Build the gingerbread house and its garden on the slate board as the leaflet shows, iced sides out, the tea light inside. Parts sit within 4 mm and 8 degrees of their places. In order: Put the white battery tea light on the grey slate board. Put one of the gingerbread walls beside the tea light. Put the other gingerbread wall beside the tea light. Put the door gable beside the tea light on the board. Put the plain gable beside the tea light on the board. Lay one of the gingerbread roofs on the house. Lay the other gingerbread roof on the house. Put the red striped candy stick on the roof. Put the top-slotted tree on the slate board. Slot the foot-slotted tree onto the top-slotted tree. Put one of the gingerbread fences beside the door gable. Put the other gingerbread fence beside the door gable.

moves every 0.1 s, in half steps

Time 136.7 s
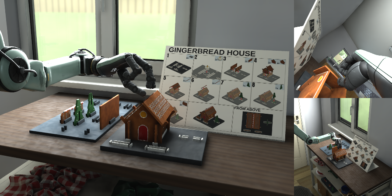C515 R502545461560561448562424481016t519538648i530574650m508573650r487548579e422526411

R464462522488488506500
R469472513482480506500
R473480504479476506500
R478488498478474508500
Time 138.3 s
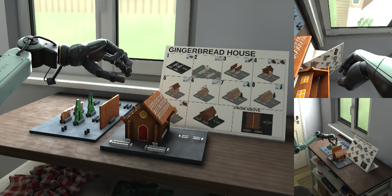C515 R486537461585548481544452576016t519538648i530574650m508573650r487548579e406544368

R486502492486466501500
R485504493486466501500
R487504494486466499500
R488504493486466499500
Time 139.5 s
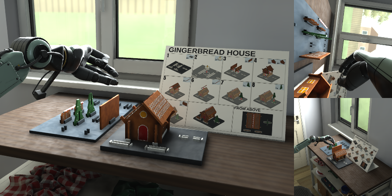C515 R478540459583545532476478594016t519538648i530574650m508573650r487548579e397544343

R488510496491472495500
R488512496492472494500
R488514496492470494500
R488516496492468494500
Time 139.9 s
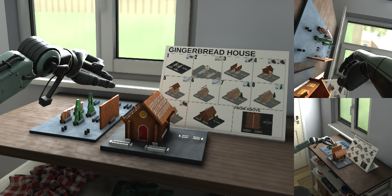C515 R475542459578544545457484589016t519538648i530574650m508573650r487548579e394544343

R488520496491466492500
R487524497490466490500
R484528497490466490500
R483530496492466491500
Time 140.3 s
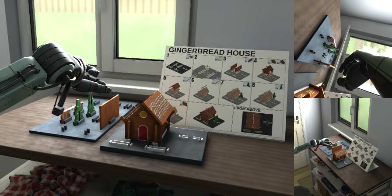C515 R471548458565541564432495573016t519538648i530574650m508573650r487548579e394544345

R484538495492466488500
R485546496492466488500
R486550499492468488500
R487554500492474488500
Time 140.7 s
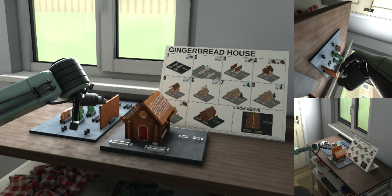C515 R467556458553539575417505556016t519538648i530574650m508573650r487548579e396545349

R490546500493482492500
R494532498497490497500
R497518497498496499500
hold
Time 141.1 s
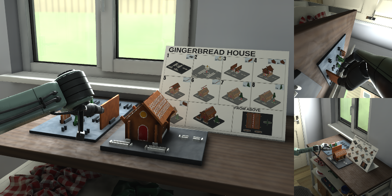C515 R465564458548539579413510548016t519538648i530574650m508573650r487548579e397545349

hold
hold
R503502505499500502500
R506504512
R509508518
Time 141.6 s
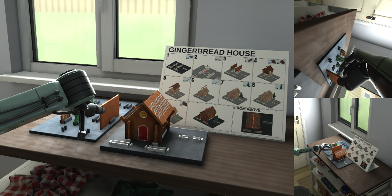C515 R466564459547539579413510548016t519538648i530574650m508573650r487548579e398545350

R508510522497498500500
R507510523
R506510521500500500500
R504508514
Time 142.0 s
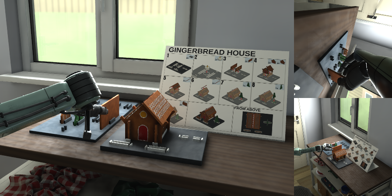C515 R468567464547540579412510547016t519538648i530574650m508573650r487548579e402545353

R502504510
hold
hold
hold
Rt500503500i500496500m500497500
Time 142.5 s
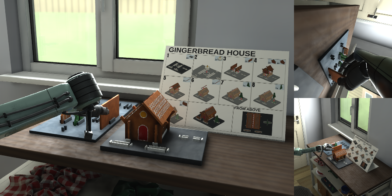C515 R468567465547540579412510547016t519539648i530574650m508573650r487548579e403545353

Rt500504500i500494500m500496500
Rt500504500i500494500m500496500
Rt500504500i500494499m500495500
Rt500504500i500494499m500495500
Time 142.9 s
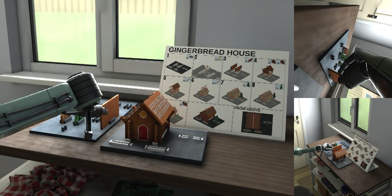C515 R468567465547540579412510547005t519543649i531567650m508568650r487548579e403545353

Rt500499500i500499500m500495500
Rt500503499i500499499m500499499
Rt501512496i499495498m499497498r500500498
Rt502520493i498492497m499494496r500500496
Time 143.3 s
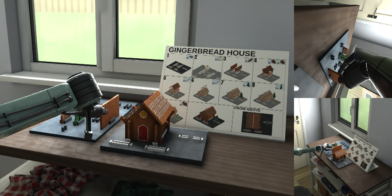C515 R468567465547540579412510547003t520544648i531566650m508566650r487548579e403545353

Rt502520493i498490497m499492496
Ri498490496r500500496
Rr500500497
Rr500500497
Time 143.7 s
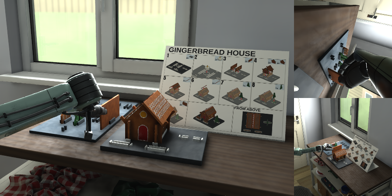C515 R468567465547540579412510547001t519545648i531565650m508566649r487548573e403545354

Rr500501497
hold
R500498500r500501497
R496494502
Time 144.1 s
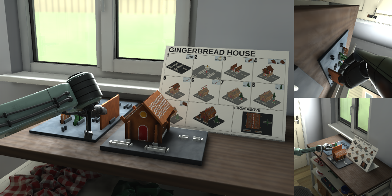C515 R468567465547540579412510547001t519545648i531565650m508566649r487550570e403545354

R489486504r500501498
R485478506
R486472501502498504500r500502499
R494470495504498511500
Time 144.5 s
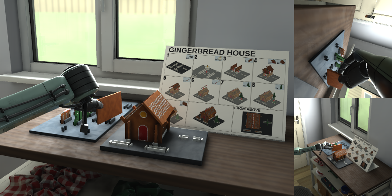C515 R465562466545541579412507547001t519546648i531565650m508566650r487551568e402545353

R508472483506498518500
R524478473507494526500
R536484465509494530500m499491495
R543488460510494532500
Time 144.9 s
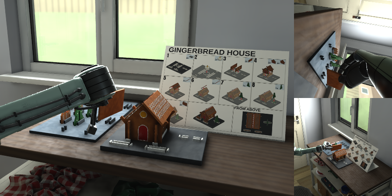C515 R470558459534544583411486543001t519546648i531565650m508566650r487552568e406545356

R544488458512494533500
R545486460513494531500
R544486461513494531500
R546486462512494533500
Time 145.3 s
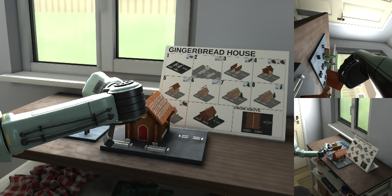C515 R479554451518542589415461536001t519546648i531565650m507566650r487552568e416544359

R546486462512494530500
R547486461515494530500
R546486462515494530500
R544486468511494527500
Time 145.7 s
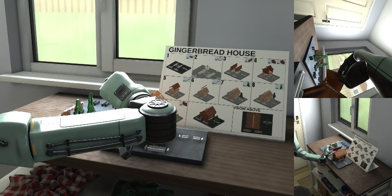C515 R488551442505535593425439527001t519546648i531565650m507566650r487552568e428542360

R536488475510494523500
R525492482507496516500
R513496490504500508500
R504498495
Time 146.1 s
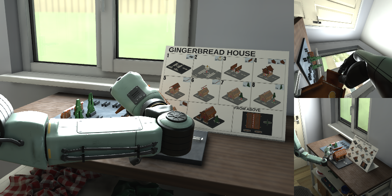C515 R493549439499531595432430522001t519546648i531565650m507566650r487552568e435540361

hold
hold
hold
R502500501502500501500
R502502501505498504500t503516494i497490496m500490495
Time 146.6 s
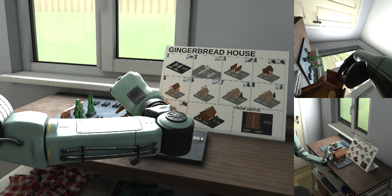C515 R493549439499531595432430522001t519546648i531565650m507566650r487552568e435540361

R503504500507498503500
R507506498509498505500
R508510496506498505500
R508512496505500504500
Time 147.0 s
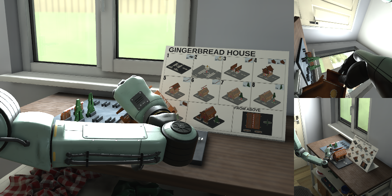C515 R494551439497526597434426517000t519546647i530566650m508566650r487552568e438539361

R510514498503500503500
R510514498
R510512498
R508512499
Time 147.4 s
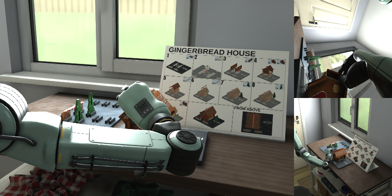C515 R496553438496524597435425516000t519546647i530566650m508566650r487552568e441537362

R506508499
R504504498
hold
R500500500
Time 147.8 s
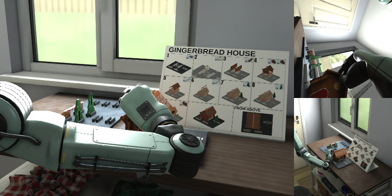C515 R497555438496524597435426516001t519546647i530566650m509566650r487552568e443537362

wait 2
Rt501508498i499495498m499495498
Rt500499500i500499500m500499500
Ri500501500m500501500
hold
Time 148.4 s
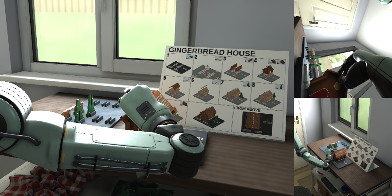C515 R497555438496524597435426516004t519544648i530567650m508568650r487552568e443537362

Rt500500499i500501500m500501500
Rt500499500i500501500m500501500
Rt500497500i500504500m500503499
Rt500497500
Ri500503500m500503500r500499503
Rt501499501i500502500r500497507
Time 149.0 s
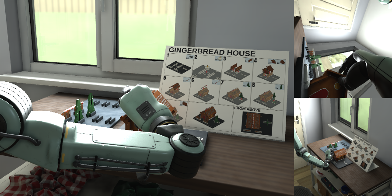C515 R497555438496524597435425516011t519541647i530571650m508571649r487552569e443537362

Rt501499501i501501500r500497508
Rm500501500r500499506
Rt500499500r500500505
Rr500500503
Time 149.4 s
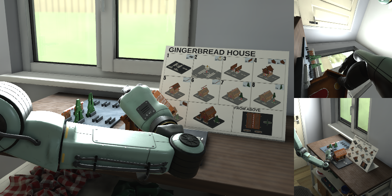C515 R497555438496524597435425516013t519540648i531572650m508573650r487549578e443537362

Ri500501500
R500498497
R498498493
R495496483
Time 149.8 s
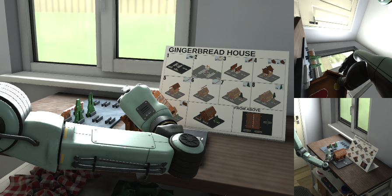C515 R497555437496524597435426516014t519540648i531573650m508573650r487549579e442537362

R496492473r500500501
R485492470
R467496474497498500500
R447504480496496502500
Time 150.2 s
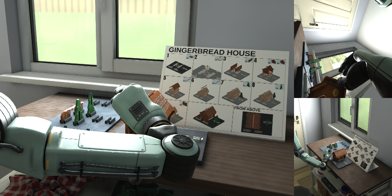C515 R492553431496526596435426517014t519540648i531573650m508573650r487549580e437539359

R427510492494494501500
R416512502494494501500
R418510509493494502500
R436508513495496503500
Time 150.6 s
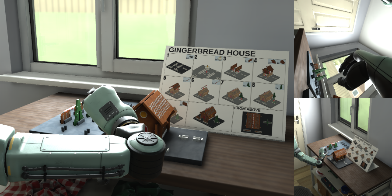C515 R474556431492531595435426519014t519540648i531573650m508573650r487549580e421543357

R457504512496496502500
R478502508
R493500502
hold
